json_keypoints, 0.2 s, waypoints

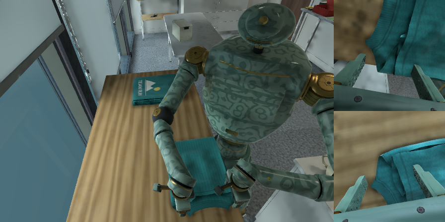R 540 -67 846, -9 -7 -99, -78 -62 11, 82. L 406 94 843, -9 -6 -99, -78 -62 11, 82. Base. Camera 810 76 1617, -61 -41 -68, -53 85 -4
{"right": {"points": [550.2, -59.3, 964.9, 579.6, -35.8, 840.1, 500.4, -98.8, 851.1]}, "left": {"points": [416.3, 101.5, 962.2, 366.0, 62.6, 848.4, 445.5, 125.3, 837.5]}, "base": [0.0, 0.0, 0.000]}

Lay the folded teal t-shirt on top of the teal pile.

{"right": {"points": [550.1, -60.3, 958.4, 579.6, -36.7, 833.6, 500.3, -99.6, 844.5]}, "left": {"points": [416.7, 101.4, 955.8, 366.5, 62.7, 841.9, 446.0, 125.2, 831.0]}, "base": [0.3, -0.1, 0.000]}
